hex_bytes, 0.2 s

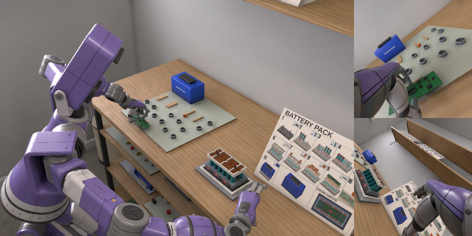R 222 954 861, 52 68 52, 15 -68 72, 96, tips 15 -12 123, 21 106 124, 4 106 125, -13 107 122. L -223 1083 1539, 0 100 1, -80 0 -59, 21, tips 17 -21 107, 17 -71 108, 6 -44 64, -10 -42 57. Base. Camera 1105, -2 57 82, 100 3 0

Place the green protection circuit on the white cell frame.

80080080080080080000080080080080080080080080080080080080085F7C173E800800800EE6800800800800800800800800800800800800800800800
